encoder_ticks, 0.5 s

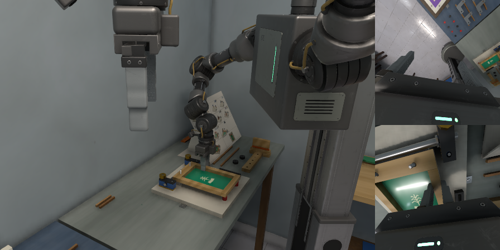R joints 54 51 -113 118 -51 -42 -2, 267 -317 57, 0 0 -100, -52 -86 0, 19. L joints -15 139 16 104 -69 44 127, 428 477 587, 0 0 -100, 0 -100 0, 110. Torso joints 929. Base. Camera 381 856 703, -3 -93 -36, -100 2 2
2667,2628,765,3394,1469,1570,2023,19,1878,3631,2230,3236,1258,2544,3489,110,929,0,0,2048

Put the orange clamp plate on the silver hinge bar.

2676,2631,767,3410,1452,1568,2044,34,1878,3631,2230,3236,1258,2544,3489,110,929,0,0,2048
